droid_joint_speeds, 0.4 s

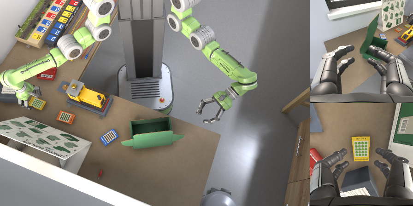R joints 58 11 58 29 43 -123 11, 351 -631 887, 0 0 -100, 89 -45 0, 68, tips 18 -42 147, 18 42 146, -18 42 146, -18 -42 146. L joints 31 -4 93 13 103 -119 51, 589 242 1092, 44 -76 -47, -87 -50 0, 34, tips 19 25 147, 18 -25 146, -18 -25 147, -18 25 146. Torso joints 732. Base. Camera 991 -36 2281, -38 5 -92, 8 100 2

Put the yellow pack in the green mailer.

[0.01, 0.06, -0.19, 0.01, -0.11, 0.19, -0.12, 0.46, 0.000, 0.000, 0.000, 0.000, 0.000, 0.000, 0.000, 0.000, 0.000, 0.000, 0.000, 0.000, 0.00, 0.00, 0.00, 0.00, 0.00, 0.00, 0.00, 0.73, 0.000, 0.000, 0.000, 0.000, 0.000, 0.000, 0.000, 0.000, 0.000, 0.000, 0.000, 0.000, 0.000, 0.000, 0.000, 0.000]
